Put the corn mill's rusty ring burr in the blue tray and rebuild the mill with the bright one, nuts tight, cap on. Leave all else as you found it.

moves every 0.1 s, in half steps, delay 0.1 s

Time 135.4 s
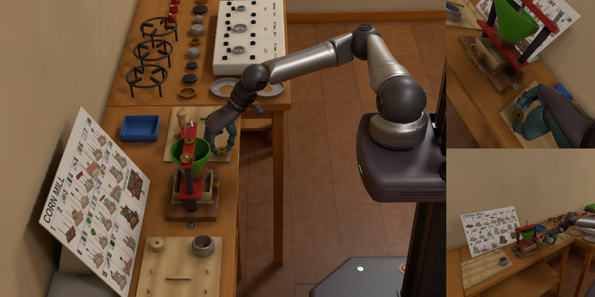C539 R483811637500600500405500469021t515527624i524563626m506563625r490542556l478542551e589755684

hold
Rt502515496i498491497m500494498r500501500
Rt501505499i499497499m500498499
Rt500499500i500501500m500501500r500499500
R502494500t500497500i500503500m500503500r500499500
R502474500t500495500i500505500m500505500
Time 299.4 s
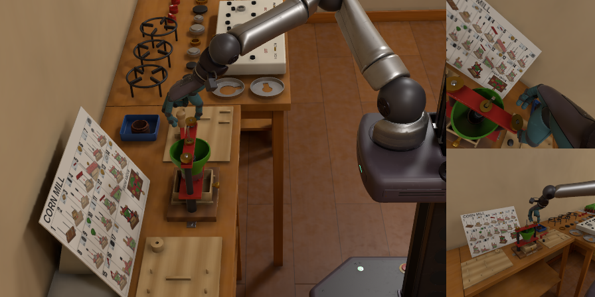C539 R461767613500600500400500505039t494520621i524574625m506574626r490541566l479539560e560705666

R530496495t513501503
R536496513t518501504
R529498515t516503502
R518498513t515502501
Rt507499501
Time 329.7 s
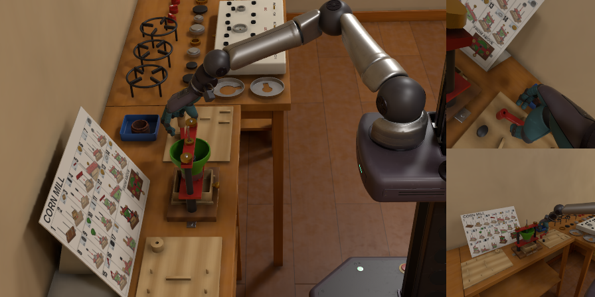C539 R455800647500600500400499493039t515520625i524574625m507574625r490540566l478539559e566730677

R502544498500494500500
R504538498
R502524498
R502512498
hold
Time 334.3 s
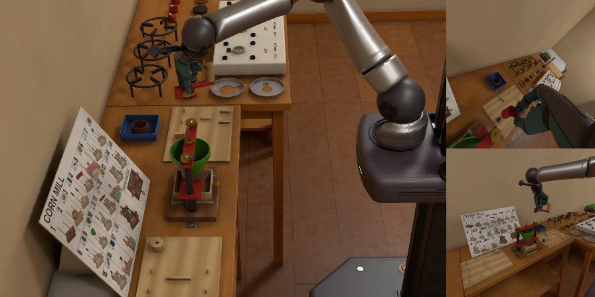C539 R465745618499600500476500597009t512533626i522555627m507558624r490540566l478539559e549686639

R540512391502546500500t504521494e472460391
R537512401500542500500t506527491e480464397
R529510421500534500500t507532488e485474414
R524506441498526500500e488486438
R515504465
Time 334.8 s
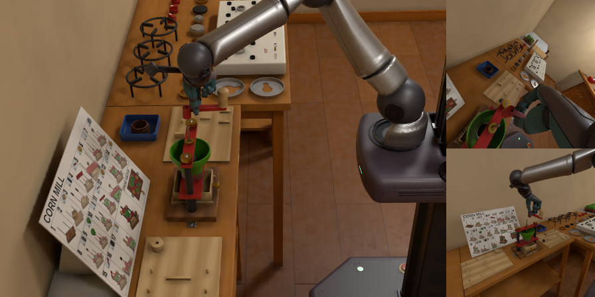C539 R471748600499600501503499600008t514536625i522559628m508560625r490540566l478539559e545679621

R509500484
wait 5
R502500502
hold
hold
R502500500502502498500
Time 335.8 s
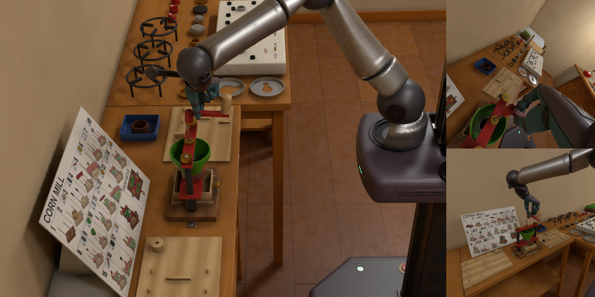C539 R472748597499600500506500600008t515537625i522560628m508561625r490540566l478539559e545679619

R500502496504504494500e485506482
R498504492506506492500
R496504488508506490500e477508465
R496504486508506492500e475510463
R496504486508506492500e477510463
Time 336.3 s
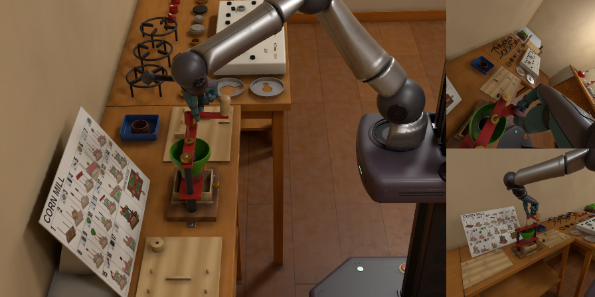C539 R471749596504600503509496599008t515537625i522560628m508561625r490540566l478539559e541680615

R498508490506506492500e481510467
R498510494e485506472
R500512496e493502478
R500512500e497498482
R502512500e499498484
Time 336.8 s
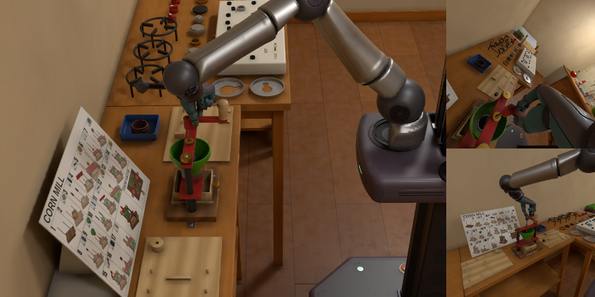C539 R471751594508600506512493599008t515537625i522560628m508561625r490540566l478539559e539681610

R502512502e501496484
R502514502e500498486
R502514502
R504514502
R502514502
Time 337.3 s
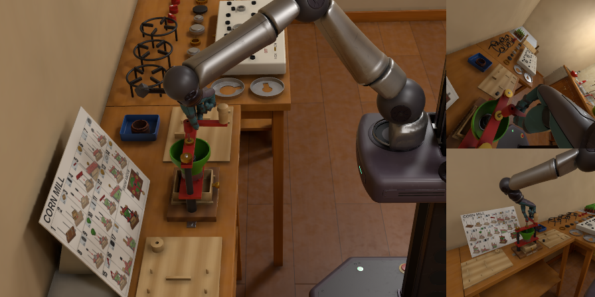C539 R471754594508600506512493599008t515537625i522560628m508561625r490540566l478539559e539680608

R502514502
R502514502
R502514502
R504514502
R502514502
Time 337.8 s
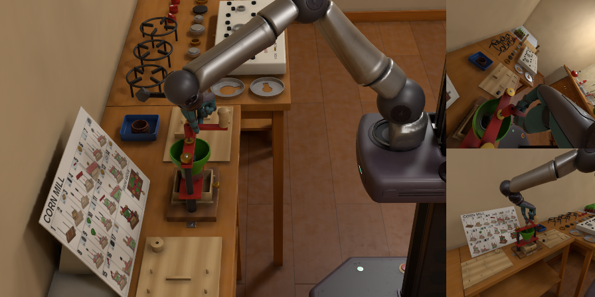C539 R471757594508600506512493599008t515537625i522560628m508561625r490540566l478539559e538681607

R502512502
R502512502
R502512502
R502514502
R502514502
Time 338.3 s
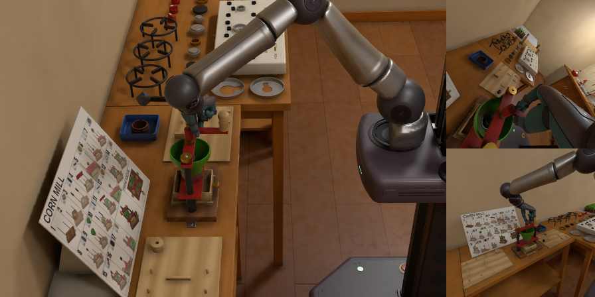C539 R471760594508600506512493599008t515537625i522560628m508561625r490540566l478539559e538682607

R502512502
hold
hold
hold
R502502502500502500500t499502499i499490497m499492496
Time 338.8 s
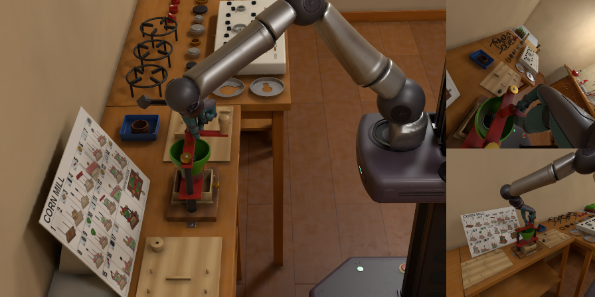C539 R471762594508600506512493599008t515537625i522560628m508561625r490540566l478539559e537682607

Rt500501500i500497499m500497499
Rt500499500i500501500m500501500
R502496500500500500500t501500499i499505500m500505500
R504476500t501498499i499506500m500506500
R504450502500498500500t501485498i499518498m500516500e514488504
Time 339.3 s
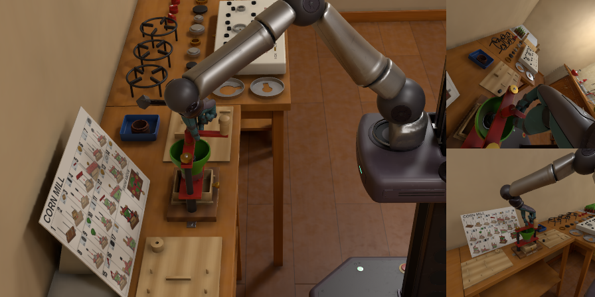C539 R471761594508600506512493599015t515533625i521563627m508564625r490540566l478539559e537682607

R502420510500492500500t500481499i501518498m499518500e526476507
R501404518498484500500i502512498m499511500e538468511
R499414532498472500500t500493500m499502500e551460518
R500436544498460500500t500499500i501500500e559460526
R500462552498452502500i501499500e563462534
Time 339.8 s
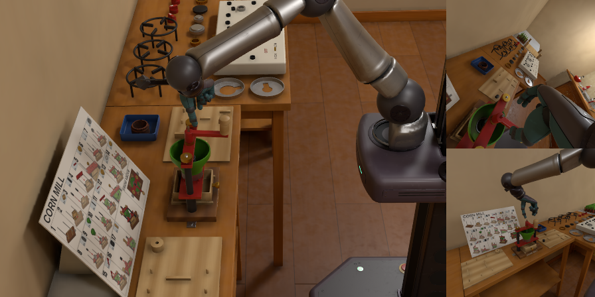C539 R470746598507600506500494600048t515515624i523579625m507578625r490540566l478539559e544676610

R500480556496448502500
R500494556496448502500i500499500
R498500558496446502500
R498506556496446502500
R498506558496446502500
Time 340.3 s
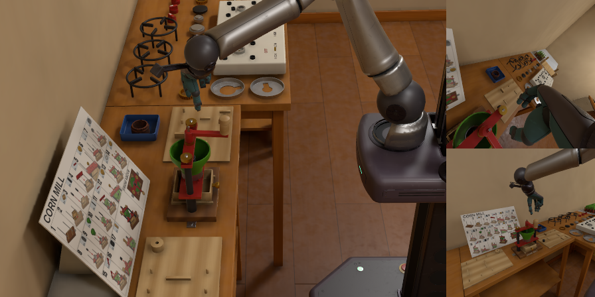C539 R470745608504600505469496595047t515516624i524578625m507578625r490540566l478539559e555671615

R500508558496446502500
R500508556496446502500
R500512556496448502500e553488534
R498514556496448502500
R498518556496448502500
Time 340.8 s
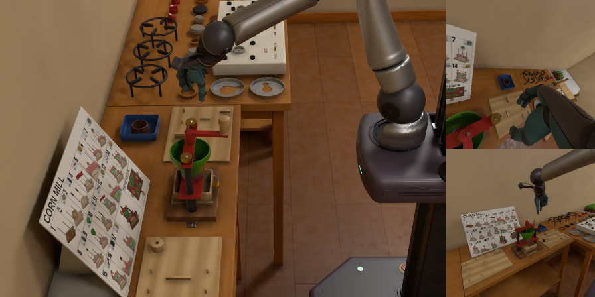C539 R469747618502600504438498578047t515516624i524578625m507578625r490540566l478539559e567667620

R498520556496446502500
R500526554496446502500
R500532552496446502500
R500544550496446502500e518526571
R498554548496448502500e511538584
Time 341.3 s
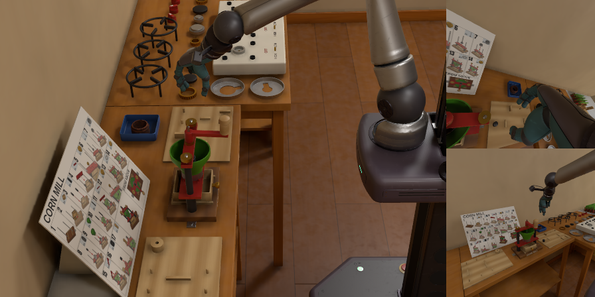C539 R468753629501600501412500548047t515516624i524578625m507578625r490540566l478539559e575668631

R500576544498448502500e501550594
R499596538498450502500
R501618526498454502500
R500634514498462502500
R502644504498468500500e452564556
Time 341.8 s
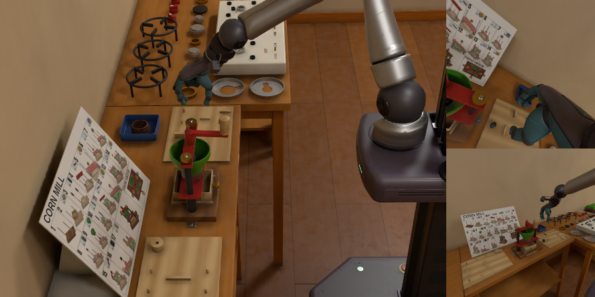C539 R467772636500600500402500518047t515516624i524578625m507578625r490540566l478539559e572679648

R504648500500472500500e443564542
R504640498500480500500e439554526
R504626498500486500500e436542506
R504600496e442528492
R504574496e451518486
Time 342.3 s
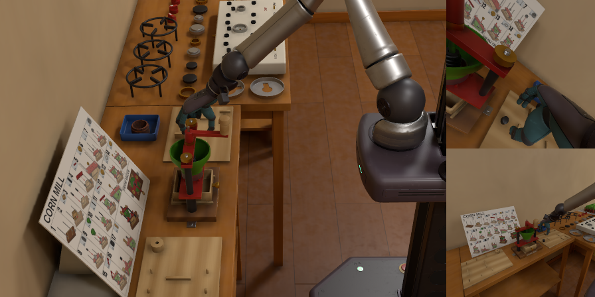C539 R467798637500600500400500504047t515516624i524578625m507578625r490540566l478539559e561689653

R504544498e468510489
Re482504493
hold
hold
hold
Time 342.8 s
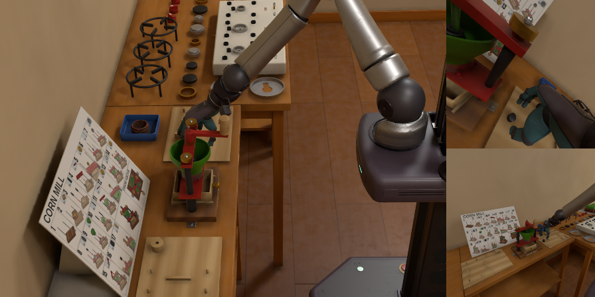C539 R468803636500600500400500504047t515516624i524578625m507578625r490540566l478539559e557690652

hold
hold
hold
R500498498
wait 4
R502516500t500505500i500495500m500495500
R500534500
R500546500i500495500m500495500
R500544500t500503500i500495500m500496500
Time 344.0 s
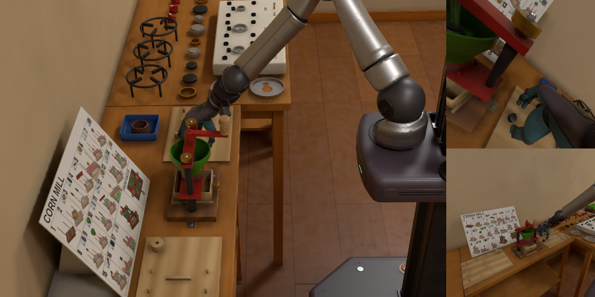C539 R467805636500600500400500504040t515519624i524574625m507574625r490540566l478539559e556691652

R500530500t500503500i500495500m500496500
R502516500500502502500t500503500i500495500m500496500
Rt500504500i500495500m500496500
R502502500i500495500m500496500
R502500500500500500500t500504500i500495500m500496500
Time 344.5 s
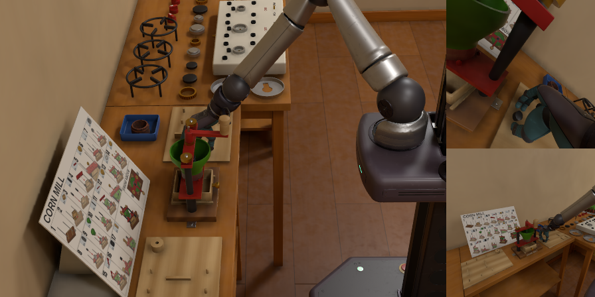C539 R467811636500600500400500505027t515524624i524566625m507567625r490540566l478539559e554696655

Rt500504500i500495500m500496500
R502498500t500504500i500495500m500496500
Rt500504500i500495500m500495500
Rt500504500i500495500m500495500
Rt500502500i500494500m500495500
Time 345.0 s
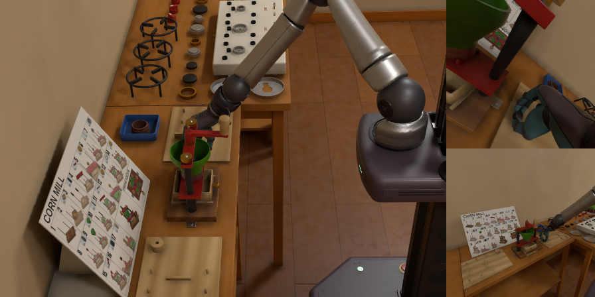C539 R467811636500600500400500505015t515529624i524559626m507561625r490540566l478539559e554696655

Ri500498499m500499499
R502496500t501508497i499497498m499498498r500500499l501500499
R502476500t502515496i499496498m499496498r500500497l501500497
R502452498t502515496i499494498m500495498
R500420498i498493498m500494498r500500497l501500497e527442463
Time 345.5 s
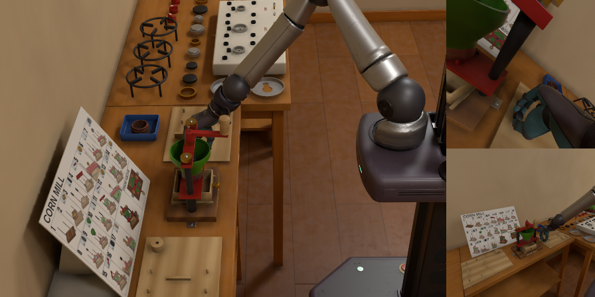C539 R467810637500600500400500505012t515532624i524557626m506560625r490540564l479539557e554693653

R500396498i498491497m500492497r500500497l501500498e554452490
R502376500t501512496i498492497l500500498e577466515
R504364500r500500497l500500498e585474525
R504356498500498500500e583476521
R504354496t501514496m500494497r500501497l500501498e575476513
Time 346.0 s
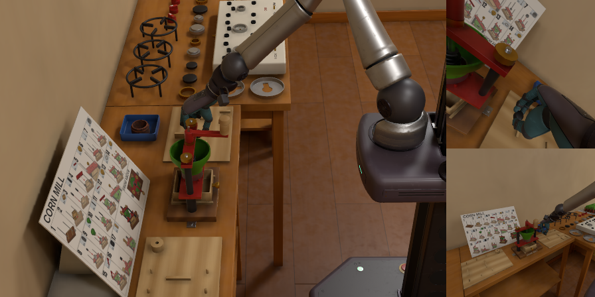C539 R467789637500600500400500505011t515531624i524556625m506559625r490540560l479539554e567685653

R502352492e566476504
R501354484e554474494
R499360466i499494498r500501499l500501499e539470481
R498370446e525464467
R495392416e506462454
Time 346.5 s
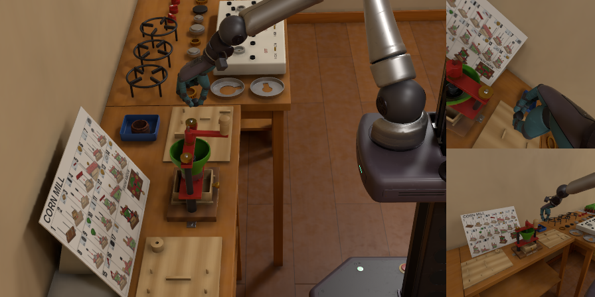C539 R467764635500600500400500504011t515531624i524556625m507559625r490541558l479541552e576681652

R492416392r499501499l500501499e490462444
R490450372e474464437
R487476364e462470435
R488498370r500501499e458478439
R490510384e458484445
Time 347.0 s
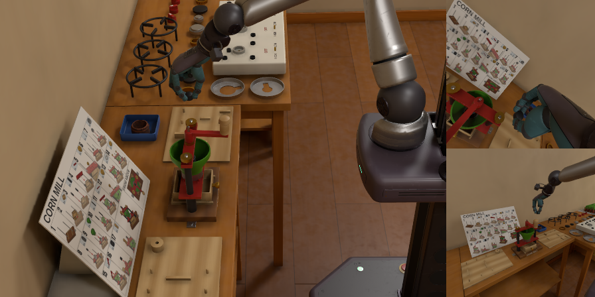C539 R465749615500600500400500504011t515532624i524556625m507559625r490542556l478542551e574674642

R493514408e465490457
R496512432e471494469
R499508460
hold
hold
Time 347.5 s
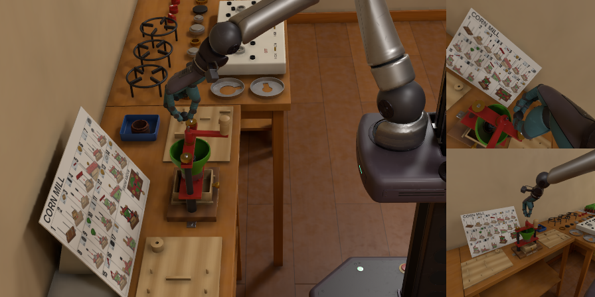C539 R463751597500600500400500504011t515532624i524556625m507559625r490543556l478542551e567671633

R502500498
hold
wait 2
R506500498
R508502496498500500500
R512504494
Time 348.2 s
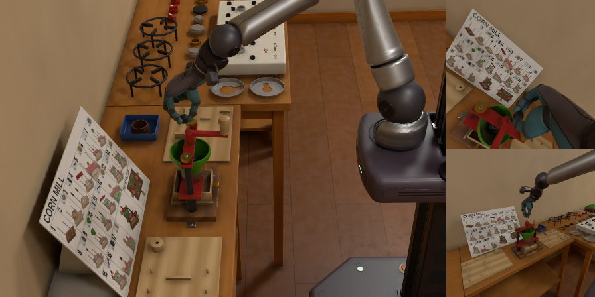C539 R463752596500600500400500504011t515532624i524556625m507559625r490543556l478542551e567671633

R512504492498500498500
R512506492498500498500
R512506492
R510508494498500500500
R508510496498500500500
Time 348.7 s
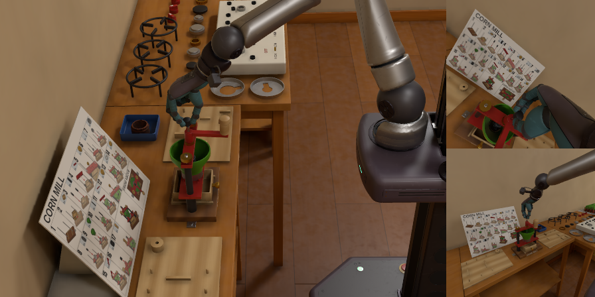C539 R465753595501600499400501504011t515532624i524556625m507559625r490543556l478542551e568671633

R506512498
R504512498
R502512500
R500512500t503513496i498493497m499493497
hold
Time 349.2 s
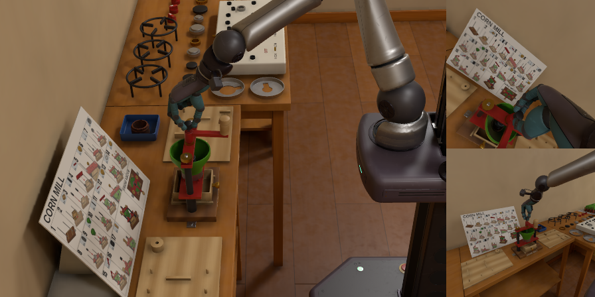C539 R465755594501600498400501504011t515532624i524556625m507560625r490543556l478542551e568671633

R502506500
hold
hold
hold
Rt500510497i499495498m500495498
R502498500500502500500t500503499i500498499m500498499
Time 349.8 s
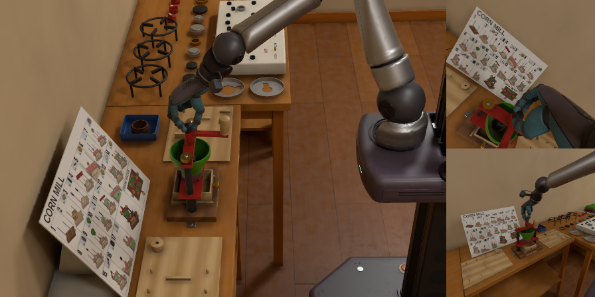C539 R465756594501600498400501504011t516532624i524556625m506559625r490543556l478542551e567671632

Rt500499500i500501500m500501500
R502496500500500500500t500497500i500503500m500503500
R502484500t501495500i500505500m500505500
R502470502t500487500i501518500m500514500r500500503l500498504
R502462502t500491500i500515500r500499504l500499503
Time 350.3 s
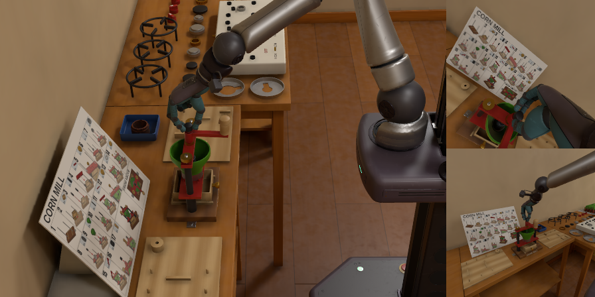C539 R465756594501600498400501504018t516528624i524559625m506562625r490543556l478542551e567671632

R502464502t499495500m500508500r500498507l501498505
R502474500i499502500r500499504l501500503
Rr500500504l500500503
Rr500500502l500500502
Rr500500502
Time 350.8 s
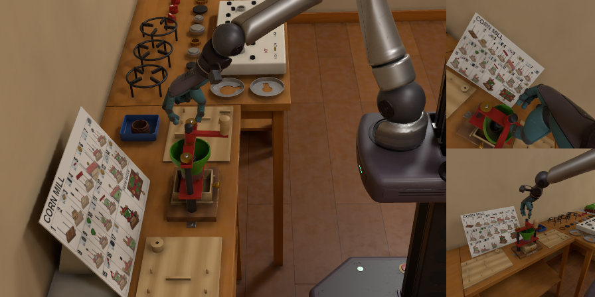C539 R465750594501600498400501504039t515520624i524574625m506574625r490541563l478540557e569670632

Rr500500502l501500501
Rl501500501
Ri500501500r500499501
Rt515508501i501511501m500505502r500499501
Rt539526493i502533497m500525504r500497515l500498505
Rt551546478i502554483m499550498r497523547l497505528
Rt536560462i501551476m498563482r493574548l488539544
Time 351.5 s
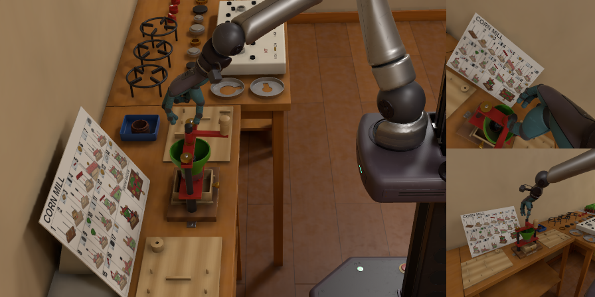C539 R465750594501600498400501504042t533528625i525588626m506583628r490539570l479539560e569670632

Rt502562455i501534477m498552473r493604512l477574525
Rt491539469l482573499
Rt487517488i500504496m500507494r500527487l496544483
Rt495501501i497494507m500491508r500502498l500515489
Rt495488510i491463525m499451523r501479513l502497503
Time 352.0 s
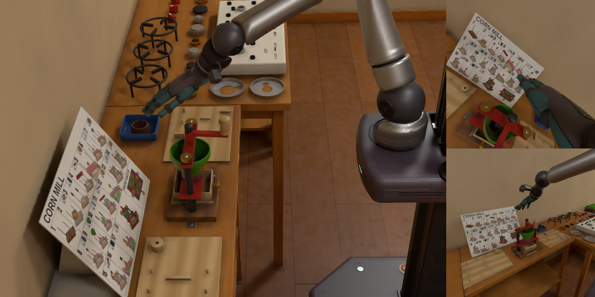C539 R465750594501600498400501504029t561601575i526641600m504651605r483638604l459618590e569670632

Rt489473513i490431527m500409503r504430510l507459516
Rt478460509i494425516m502409463r506407475l516425497
Rt468455495i499445501m502446453r506430450l516431467
Rt475468493i502472496r503474455l505463457
Rt486483495i501488497l505491476
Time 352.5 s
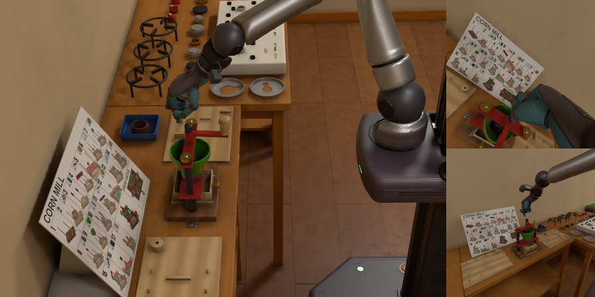C539 R465750594501600498400501504000t531556584i516555627m506545583r490540577l473540577e569670632

Ri500496499m501499494r500500494l503500494
R502498500500500502500t498498499i500498499l501500497
R506500504498502514500e522490493
R510504506495502528500i500499500m500500499
R516508507493502542500
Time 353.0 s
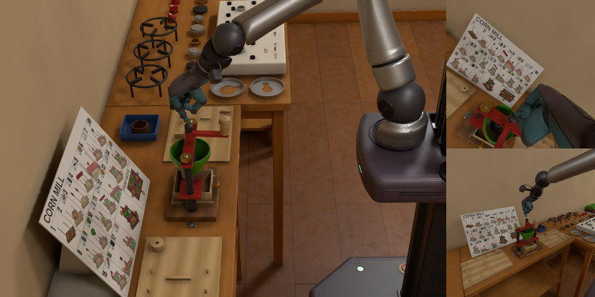C539 R465750594499600498400499504000t522545581i517548624m507543575r490540566l477538561e570670632

R518510507494502546500
R518510505493502540500e544454390
R518510499493500528500e529468407
R518512501495500516500e514484447
R514512502496500512500e506496486
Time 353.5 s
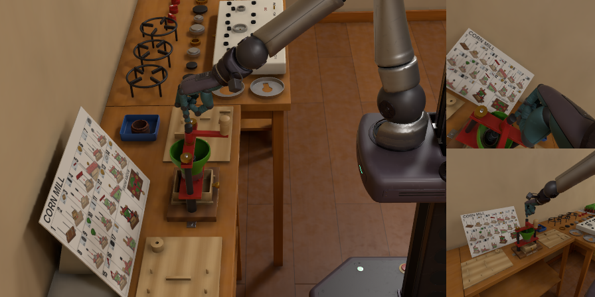C539 R466752596473596495404473507000t521545581i517548625m506543575r490540566l478538560e579662616

R508512502496500510500e498502510
R502510500
R500512500
R500518498
R500524500
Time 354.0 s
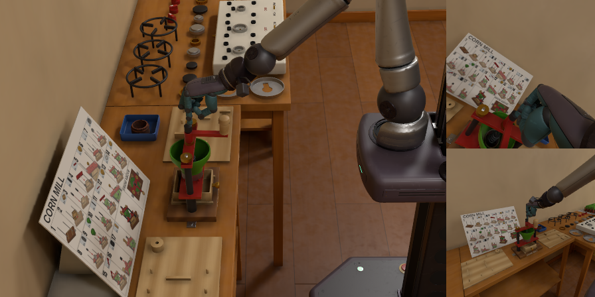C539 R467753596467594493406467507000t521545581i517548625m506543575r490540566l478538560e579661615

R500532500
R500532498
hold
hold
hold
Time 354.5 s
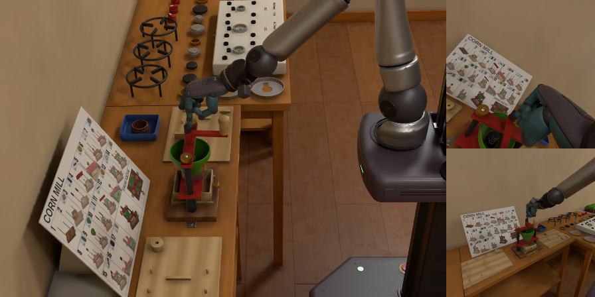C539 R467754596465593493407465507000t521545581i517549625m506543575r490540566l478538560e578662619

R498530500
R498514500
R498496500i500498499
R498474500
R498458500
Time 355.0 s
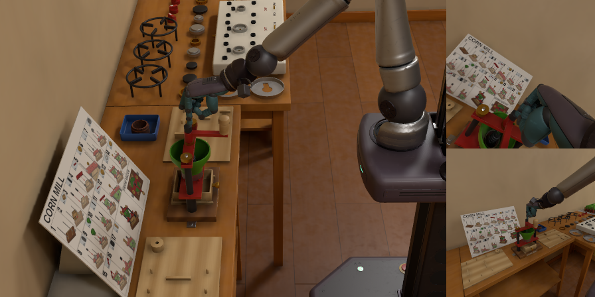C539 R467754596466594493406466507000t521545581i517549625m506543575r490540566l478538560e579662617

R502452500502500498500i500498500e531480411
R504454502i500501501e529484411
R504458504500498502500e523488423
R504464508e520494443
R504468510500500500500
